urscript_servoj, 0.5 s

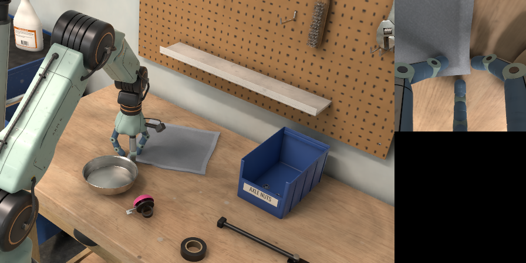R joints -62 36 94 -11 46 -147, 234 477 895, 1 0 -100, -80 -59 -1, 35, tips 0 -26 146, 22 12 146, -22 12 146. Torso joints 256. Camera 199 -787 1786, 15 83 -53, 99 -13 8
servoj([-1.0837, 0.6276, 1.6429, -0.1958, 0.8029, -2.5618])
rq_move(192)
set_thumb([0.000, -0.026, 0.146])
set_index([0.022, 0.012, 0.146])
set_middle([-0.022, 0.012, 0.146])
set_torso([0.256])

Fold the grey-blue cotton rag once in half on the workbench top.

servoj([-1.0814, 0.6386, 1.6391, -0.1915, 0.8037, -2.5653])
rq_move(239)
set_thumb([0.000, -0.015, 0.143])
set_index([0.007, 0.005, 0.140])
set_middle([-0.007, 0.004, 0.140])
